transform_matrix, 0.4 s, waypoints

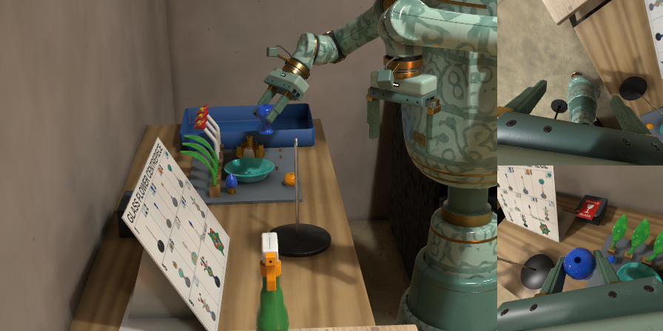R 450 -238 245, 72 17 -67, 24 -97 0, 47. L 409 345 361, -1 0 -100, 42 -91 0, 110. Base. Camera 1118 1500 847, -31 -88 -37, -94 35 -4
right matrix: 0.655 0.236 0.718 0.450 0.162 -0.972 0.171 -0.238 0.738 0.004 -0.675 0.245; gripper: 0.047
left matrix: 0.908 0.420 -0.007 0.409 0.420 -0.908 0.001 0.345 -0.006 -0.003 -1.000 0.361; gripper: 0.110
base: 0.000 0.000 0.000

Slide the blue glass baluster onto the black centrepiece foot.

right matrix: 0.506 0.664 0.550 0.428 0.446 -0.748 0.492 -0.100 0.739 -0.004 -0.674 0.304; gripper: 0.037
left matrix: 0.908 0.419 -0.007 0.409 0.419 -0.908 -0.001 0.345 -0.007 -0.002 -1.000 0.361
